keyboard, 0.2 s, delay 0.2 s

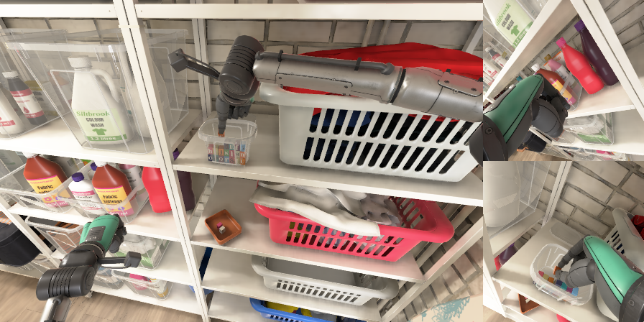R -47 236 479, -23 96 18, 11 -16 98, 0, tips 15 36 125, 17 55 126, 7 44 69, -9 40 61, -21 39 56. L -334 513 368, -10 87 48, 18 50 -85, 0, tips 21 -44 80, 18 -48 125, 6 -44 75, -10 -40 66, -22 -38 60. Camera 1529, 0 58 81, 100 0 0

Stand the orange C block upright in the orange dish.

R> r9 s4 i5 e2 l3 thumb 1 0 1 ring -1 1 -1
